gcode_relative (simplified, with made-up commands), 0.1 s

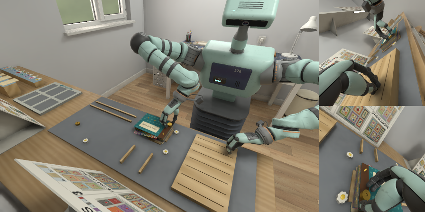R 475 -167 877, 0 1 -100, 85 -52 -1, 29, tips 12 18 105, 20 60 106, 5 60 105. L 481 97 857, 24 -34 -91, -51 76 -41, 0, tips 12 -43 103, 21 -40 101, 3 -40 104. Base. Camera 957 35 1345, -72 -38 -58, -48 88 2

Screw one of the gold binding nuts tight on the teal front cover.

T1 G91 G1 X0.1 Y0.2 Z0.7 A0.0 B0.0 C0.0 S27.0
